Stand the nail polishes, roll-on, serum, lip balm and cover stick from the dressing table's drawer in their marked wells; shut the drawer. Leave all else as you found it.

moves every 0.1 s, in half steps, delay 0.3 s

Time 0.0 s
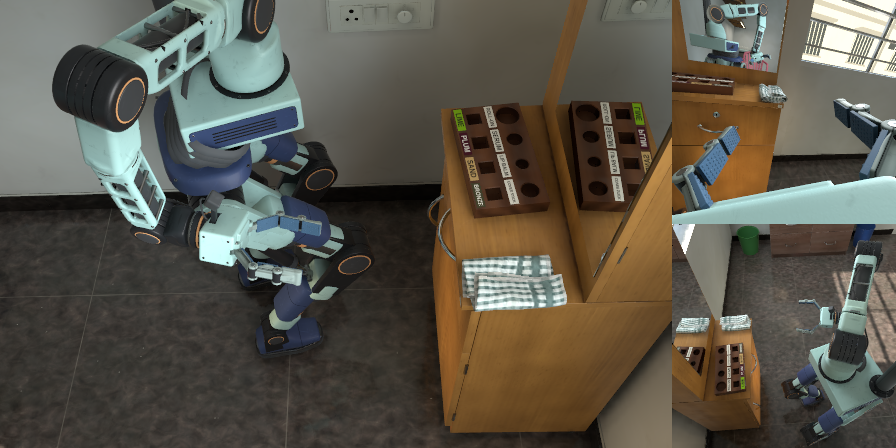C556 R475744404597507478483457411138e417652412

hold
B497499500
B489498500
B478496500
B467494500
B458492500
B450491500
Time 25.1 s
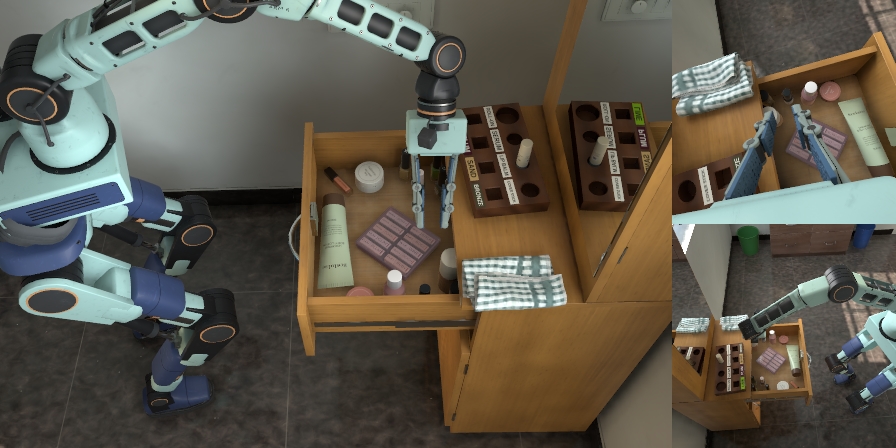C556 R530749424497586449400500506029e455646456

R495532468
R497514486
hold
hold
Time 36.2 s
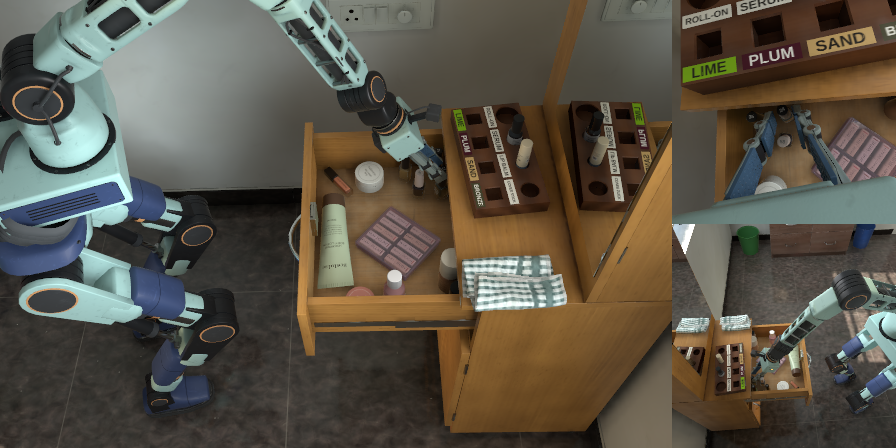C556 R538774471552585508515500401028e451641468

hold
hold
hold
R500500500502500500482
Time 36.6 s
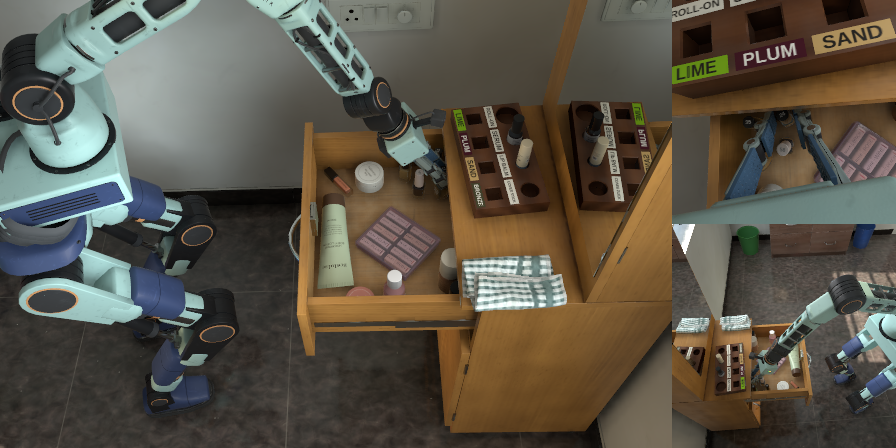C556 R539776471552585508515500401028e453645468

hold
R500500498500500500500
hold
hold
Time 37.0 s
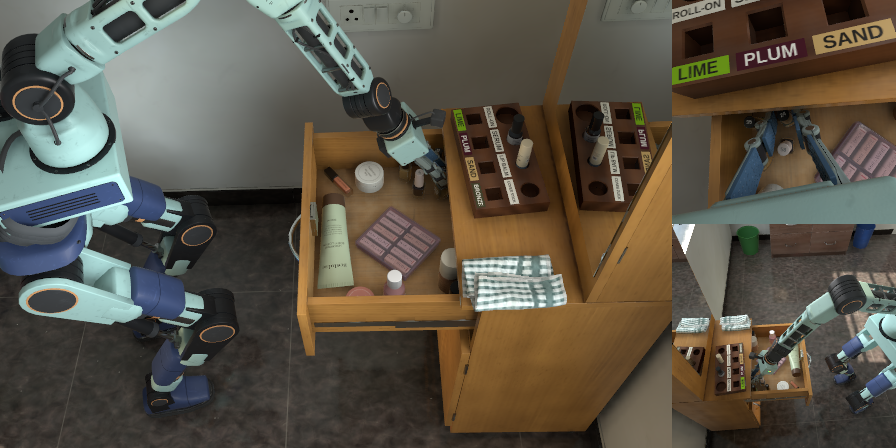C556 R539776472552585508515500401022e453645469

hold
R493490487
R483482471
R475472458
R471464453
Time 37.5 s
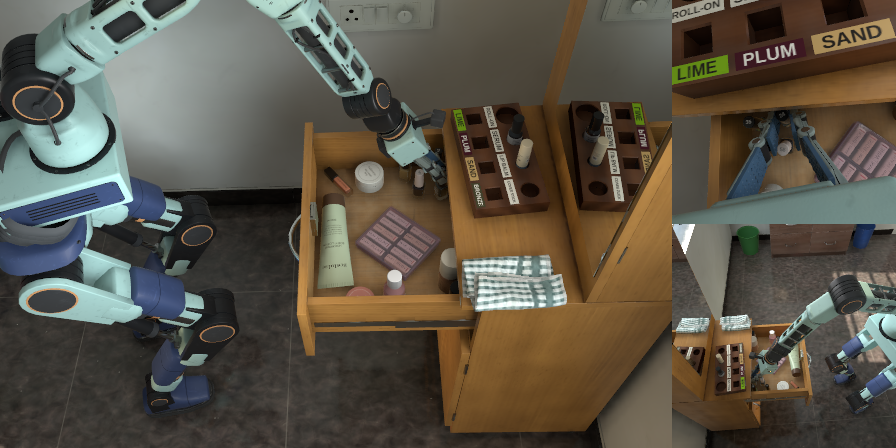C556 R539776471552585508515500401017e453645469

R475444460
R482430475500500502500
R490436492
R498444498e476464387
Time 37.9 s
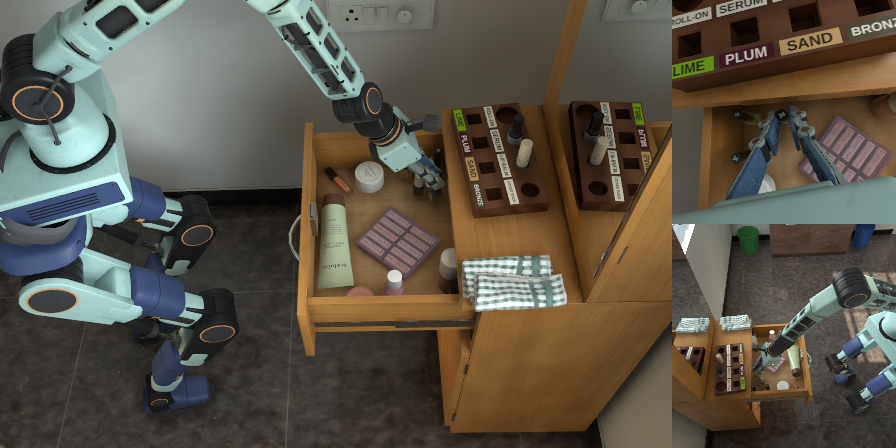C556 R535771463553585508515500401017e450639466

R502450502e477480376
R506444499e474486397
R500430500502502500500e466478426
R502410502502508500500e458468448
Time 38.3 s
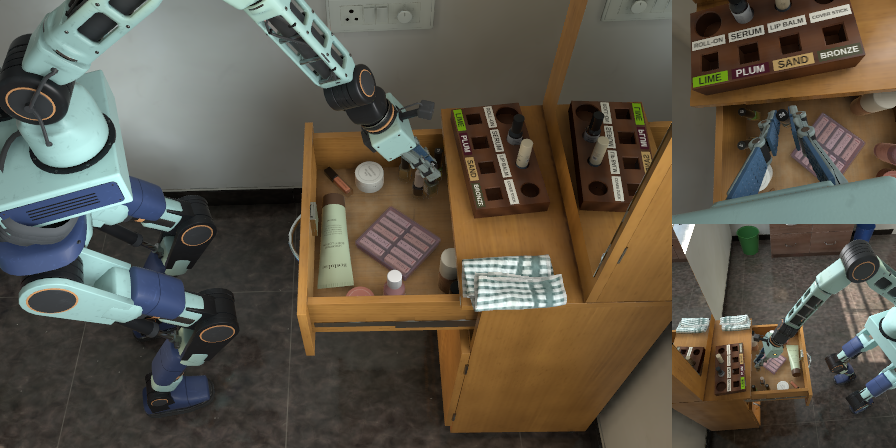C556 R532757460552585508515500401017e443628449

R515410486500518502500
R538424469500524502500
R562452454500526500500
R576480445500524498500
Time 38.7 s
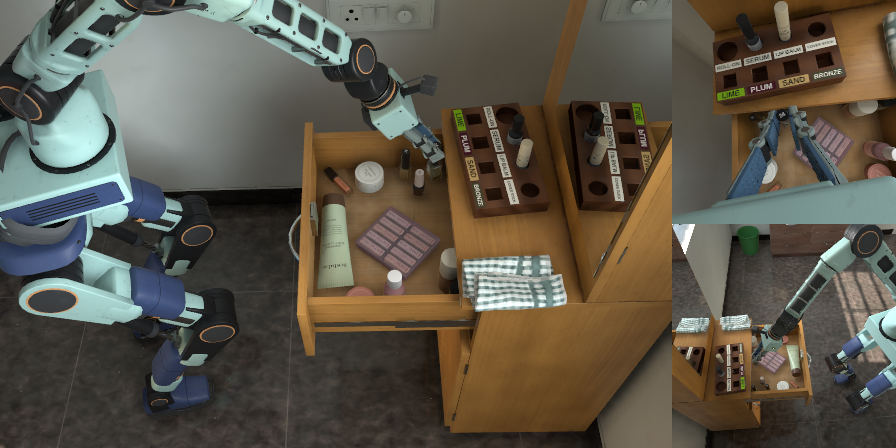C556 R533741459553585506512500401017e436622432

R580500444500520498500
R574506445500518498500
R558508457500512498500
R539510471500506498500
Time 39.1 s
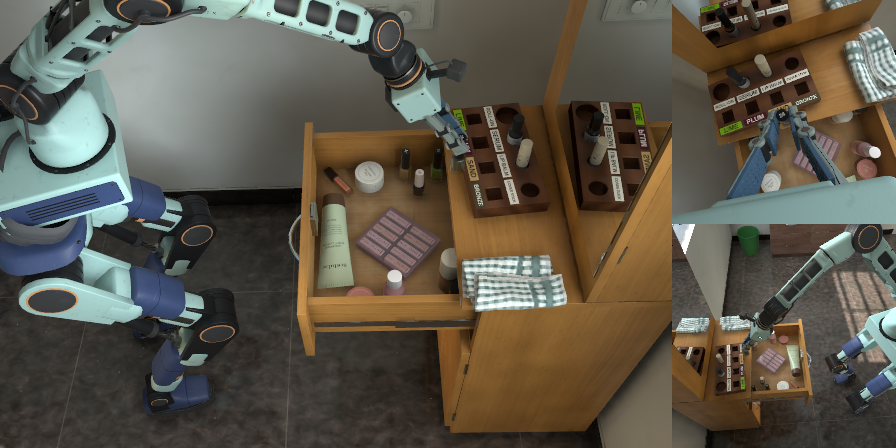C556 R544730450552585497493500400017e437625428

R517508486
R505502497
hold
hold
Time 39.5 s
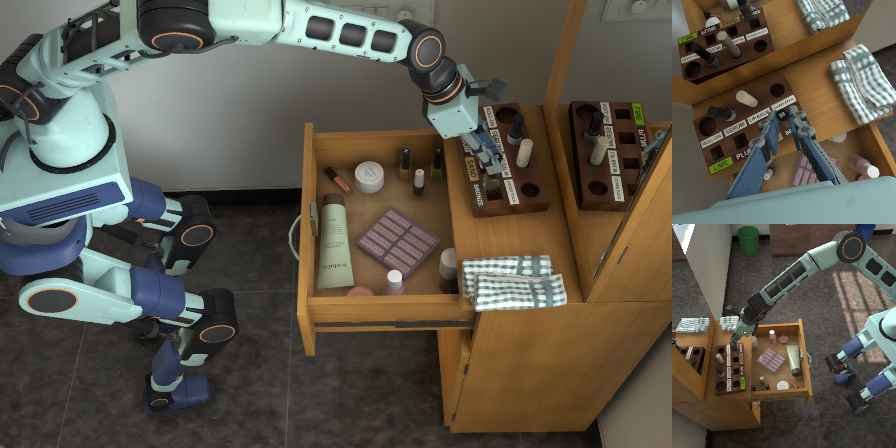C556 R557731441551585492484500401017e444635426

hold
R502502500500502500500
R504506499500504500500
R504508499500504500500
R502510502
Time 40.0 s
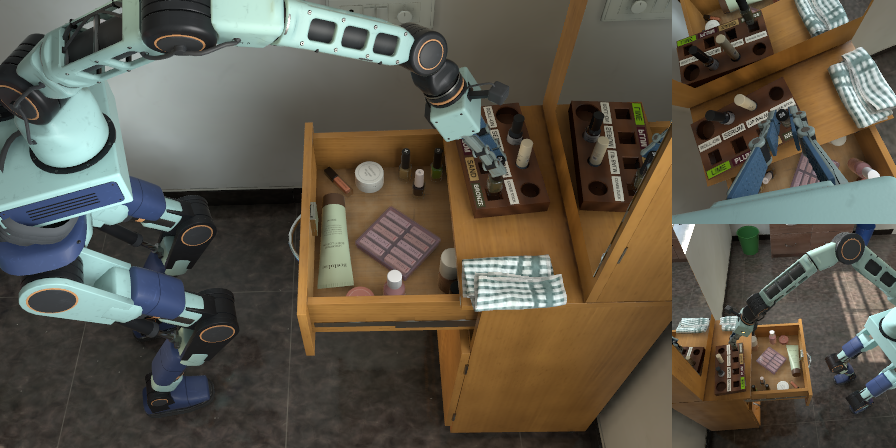C556 R557732440552585492484500401017e444635426

R502512500500502500500
R500512500
R500512500
R500510500
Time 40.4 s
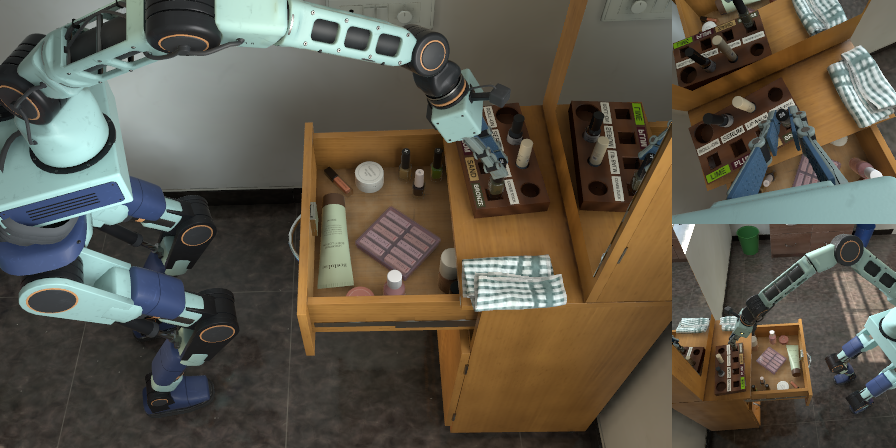C556 R558733440552585491482500402017e445636427

R500512500
R498510500
R500512500
R500510500
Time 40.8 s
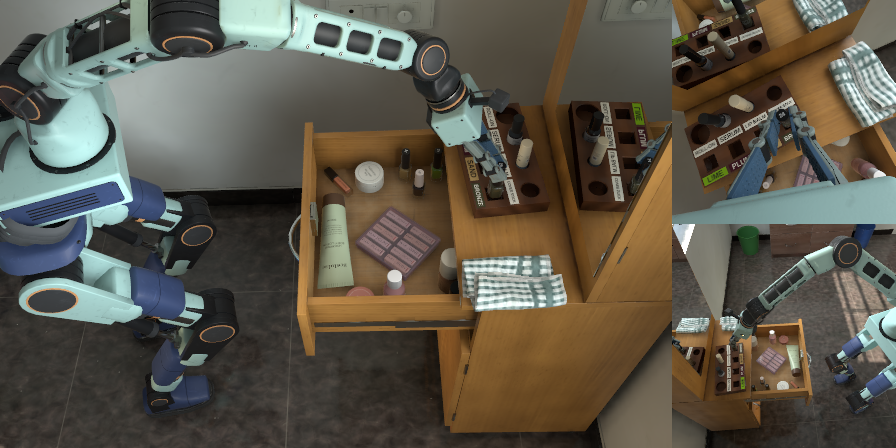C556 R558736440552585490481500402017e446637428

R500512500
hold
hold
R500502500500500500513
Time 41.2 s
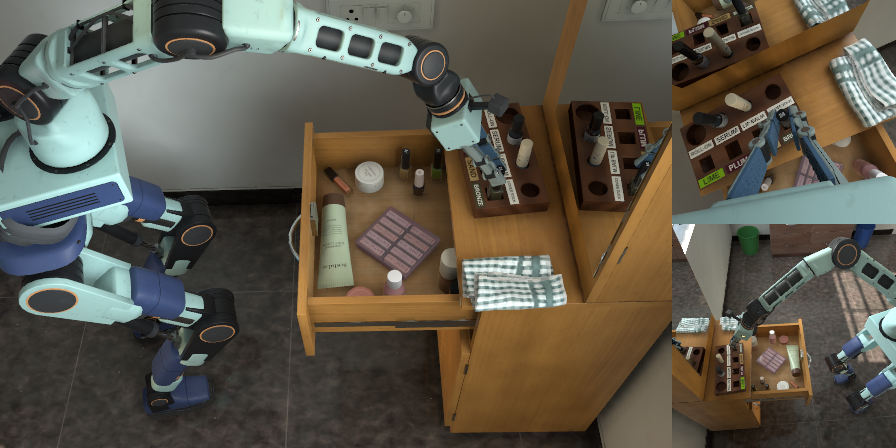C556 R558738440552585490481500402017e447638428

R500500500
hold
hold
hold
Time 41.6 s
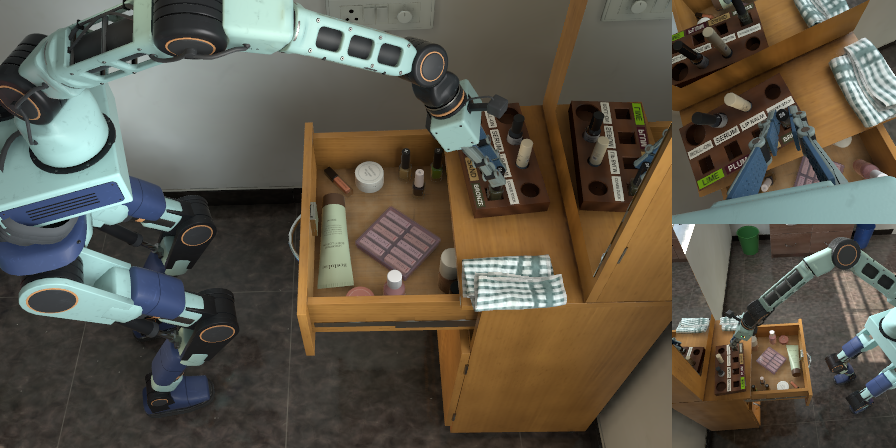C556 R558739440552585490481500402017e447638428

hold
hold
R486488503
R468476505500502500523
R447462501
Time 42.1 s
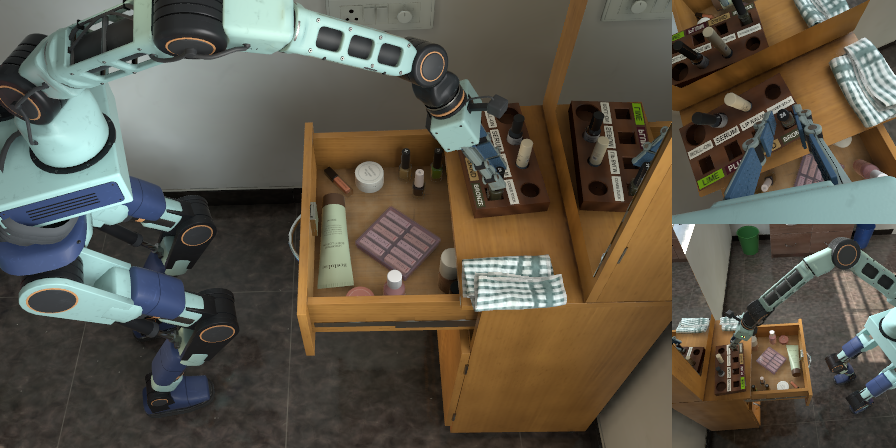C556 R558739440552585490481500402030e447638428

R429462493500504500500
R423484465500510500500
R430516441498514502500
R441550437498518502500
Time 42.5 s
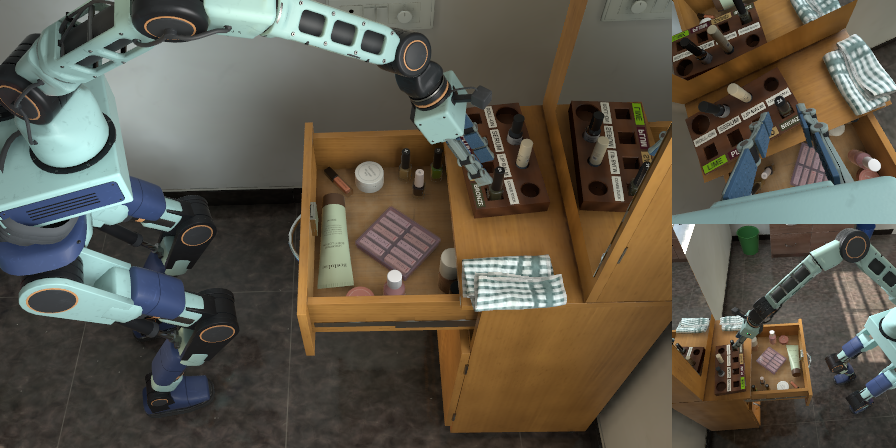C556 R550733441552585490480500402048e442631429

R451570445500518502500
R463584461500516500500
R475590471498516500500
R481594479498516500500
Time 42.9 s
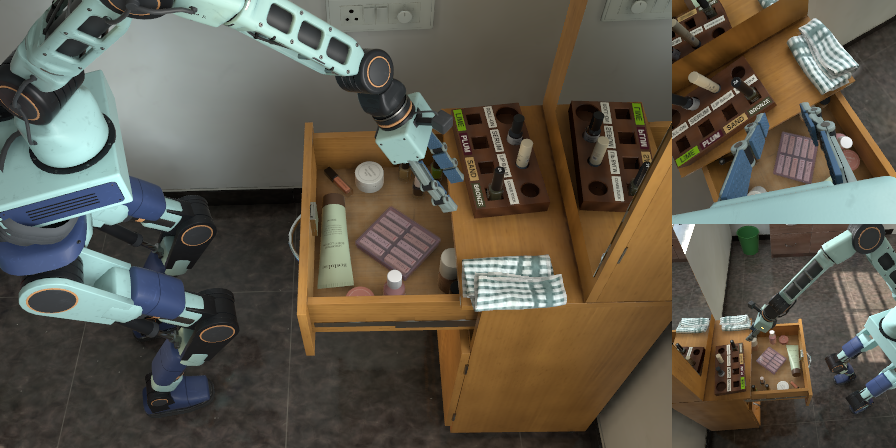C556 R536739429551585484470500405053e435622430

R486582485498514500500
R490562490498510500500
R495536495500506500500
R497516497
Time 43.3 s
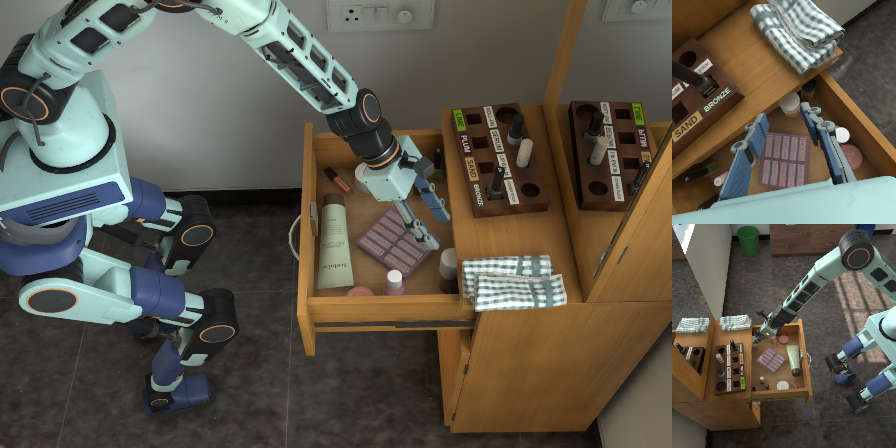C556 R530758423548585478459500409053e443628440

hold
R500500500
hold
hold
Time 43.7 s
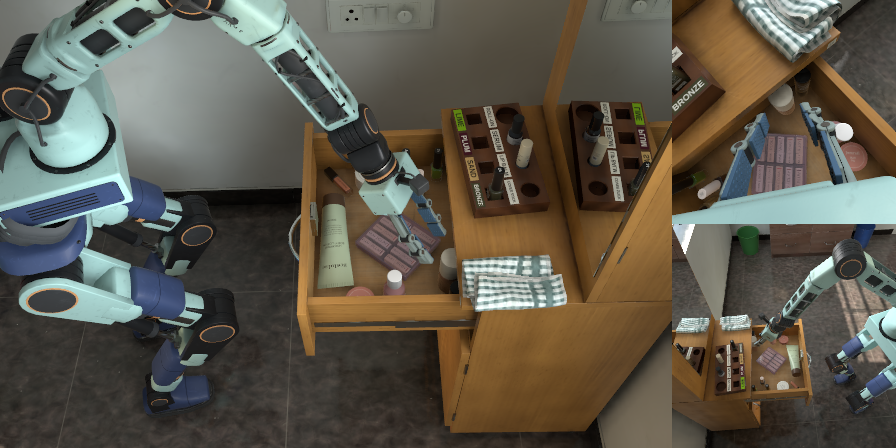C556 R529765422547585477456500410053e447634443

R511520496
R522540489
R528554486
R530550485500500498500
R524542489
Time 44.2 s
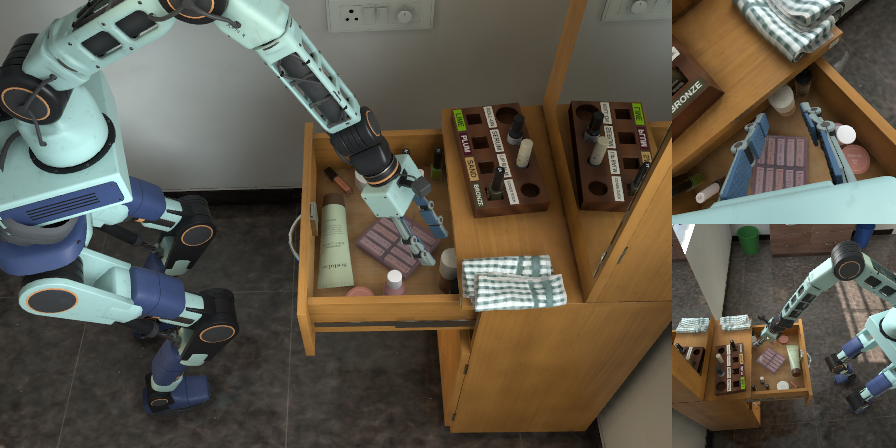C556 R531768422547585477456500410053e448635443

R518530490
R509514496
hold
hold
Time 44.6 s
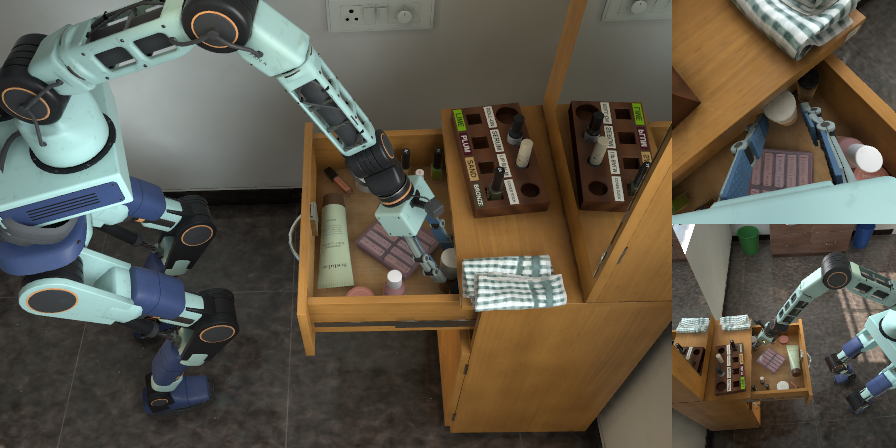C556 R536779419547585476456500410053e454646441

hold
hold
R500500500500500500481
hold
hold
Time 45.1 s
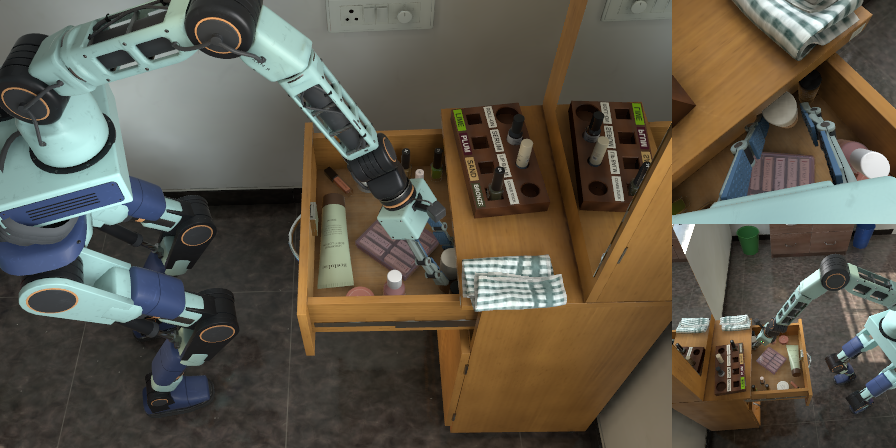C556 R537780418548585476456500410053e455648440

hold
hold
R500500500500500500492
hold
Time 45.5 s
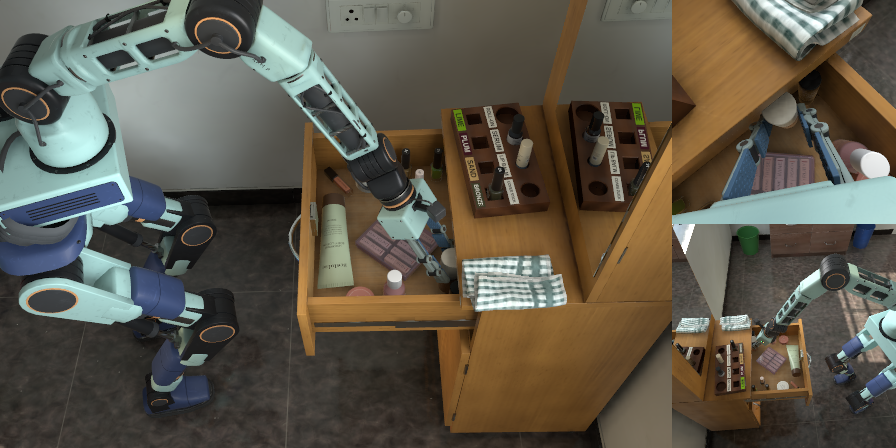C556 R537780418548585476456500410042e455648440

hold
R489496498
R477492499
R471488500
R469484500
R476458501
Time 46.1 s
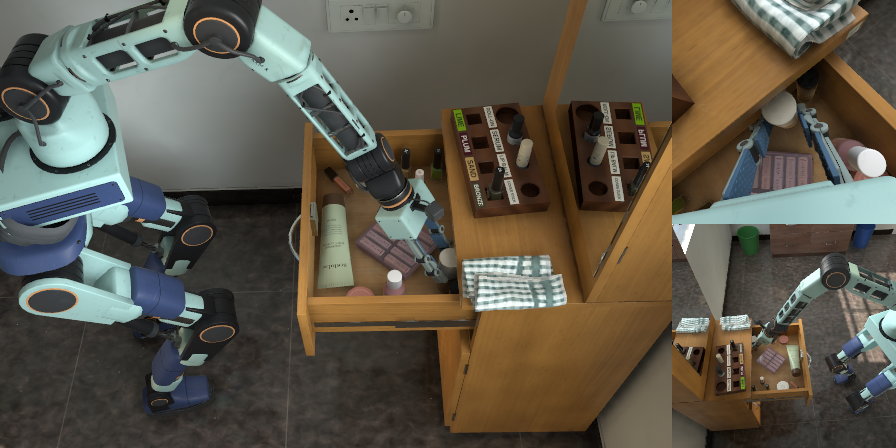C556 R535779418548585476456500410041e454647439

R484430499500500502500
R492410500
R500400502e456432522
R504400507500498500500e447440471
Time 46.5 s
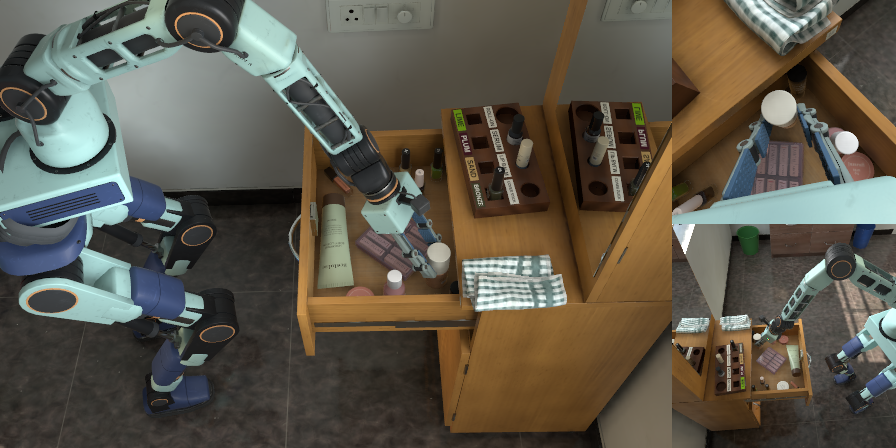C556 R530772418548585476456500410041e450641435

R506396511500496502500
R511394520500492502500
R517396529500488500500
R525398540502486500500
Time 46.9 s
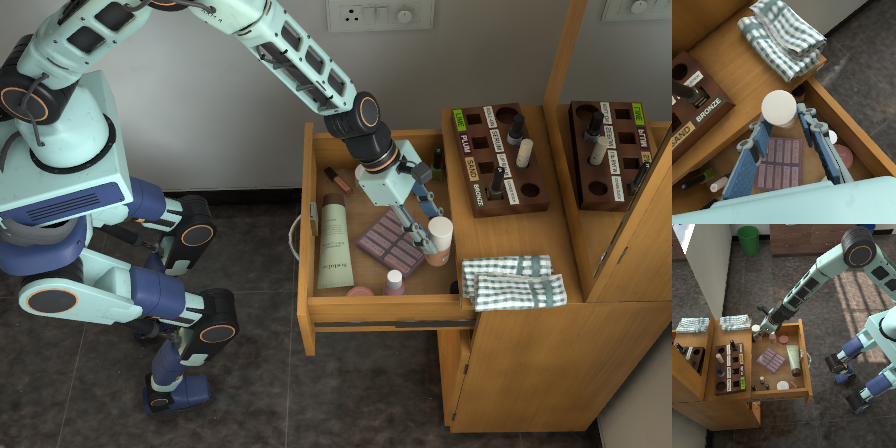C556 R530751419548585477456500410041e441626439

R531408549502484500500
R540422563500484500500
R547442576500484500500
R554466587500484500500
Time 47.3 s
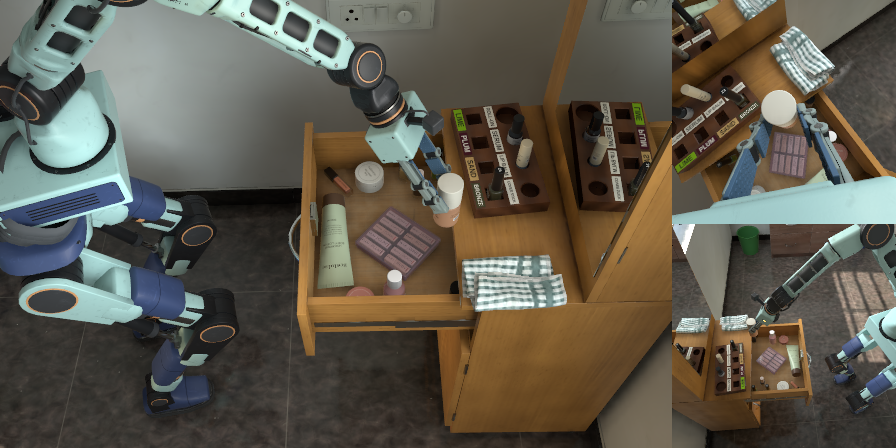C556 R534728426549585481464500407041e430618431

R557484594502484500500
R557496594502486498500
R558500596500486498500
R558500596500486498500
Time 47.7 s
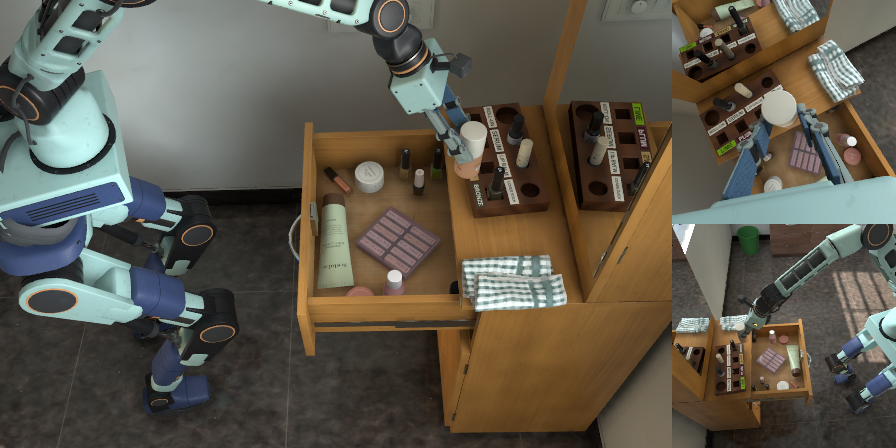C556 R544718443550585487476499403041e431619431

R557500594500486498500
R557500594502486498500
R558502596502486498500
R551516583500486498500
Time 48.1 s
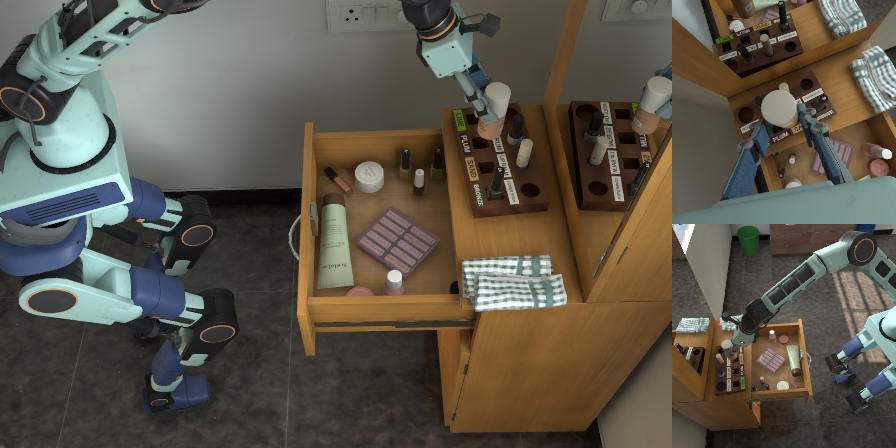C556 R556717464551585492486500401041e442628438

R542534573500488498500
R528556545
R512568520
R503560503502498498500
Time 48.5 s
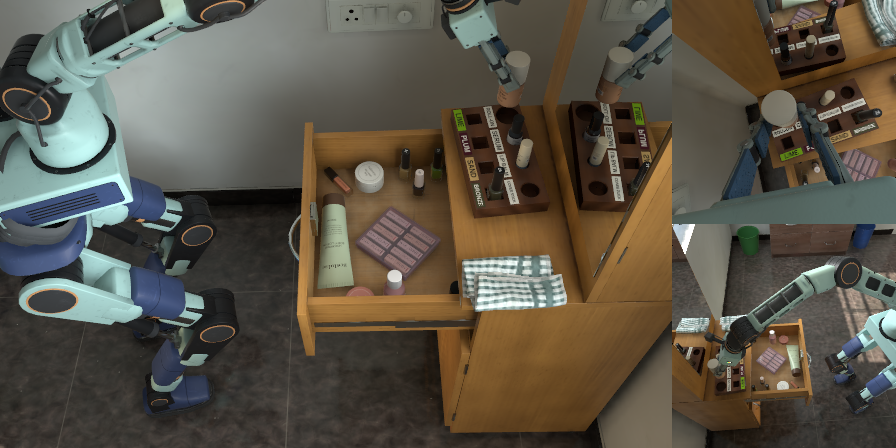C556 R568720483552586497496499400041e452641448

R500546500
R500524500
hold
hold
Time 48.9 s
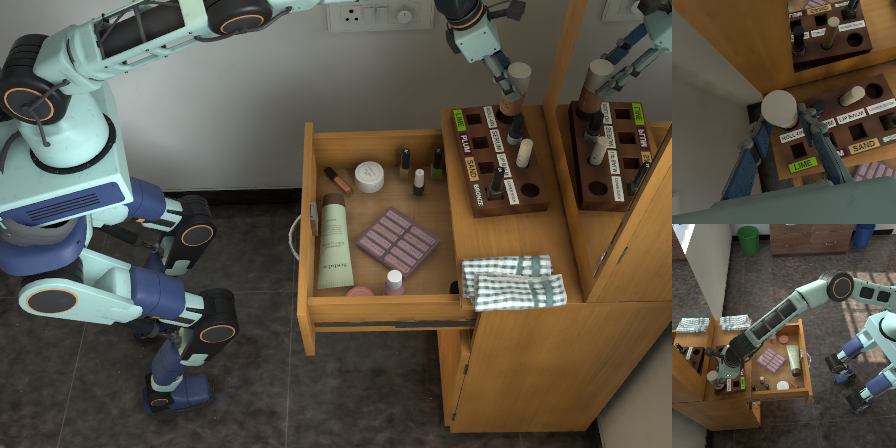C556 R570733487553585499498500400041e457650453

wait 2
R498502498
R494504499
R491506498
R494508499
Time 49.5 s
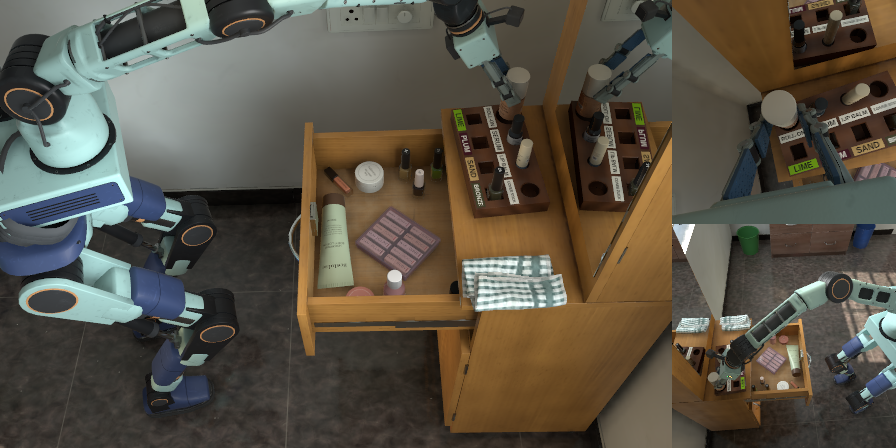C556 R570735487553585499498500400041e457651452

R498512500
R500512502
R500510500
R498512500
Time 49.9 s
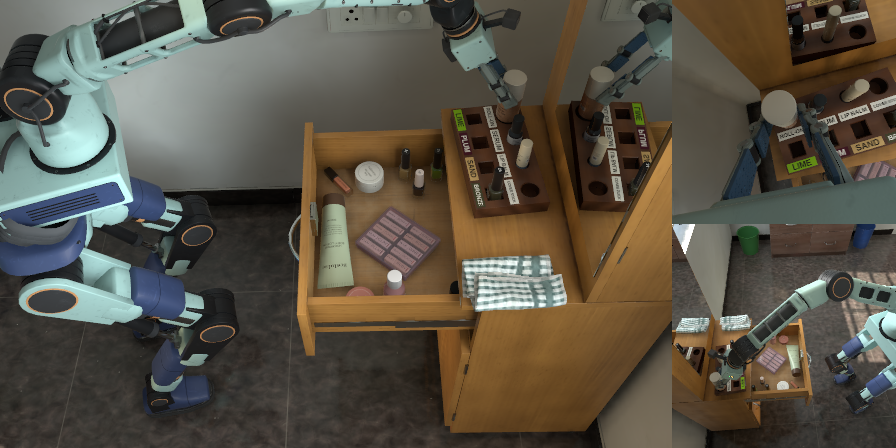C556 R569736487553585499498500400041e457650452

R498514498
R498510498
R500510498
R500512500
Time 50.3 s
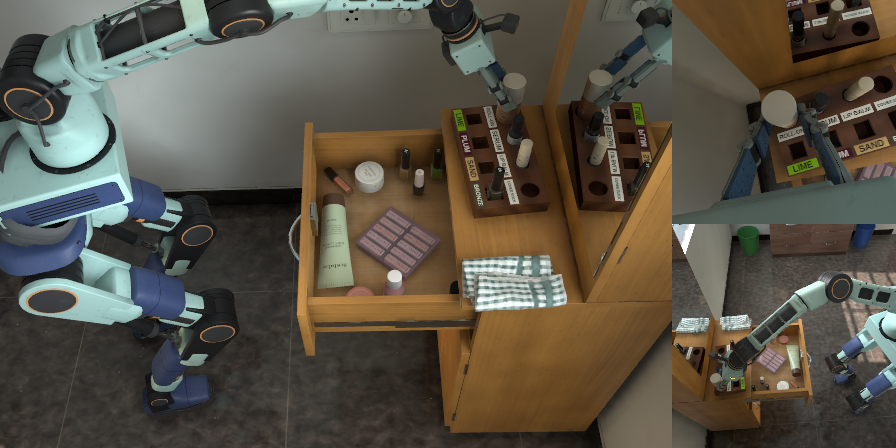C556 R569739487553585499498500400041e457652452

R498510500
hold
R500504498
hold
